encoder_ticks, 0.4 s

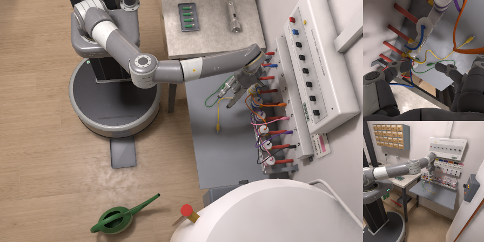R joints -25 75 87 72 136 -97 7, 363 637 188, -3 18 -98, 50 -85 -17, 54, tips 0 -39 161, 30 123 158, 0 37 164, -30 125 157. Torso joints 736. Base. Camera 955 190 1597, -30 9 -95, 11 99 6
1763,2899,3033,2872,3590,940,2122,54,0,-39,161,30,123,158,0,37,164,-30,125,157,736,0,0,2048

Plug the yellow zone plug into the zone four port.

1863,2829,3030,3032,3602,931,2226,53,0,-40,161,30,125,157,0,37,164,-30,125,157,736,0,0,2048
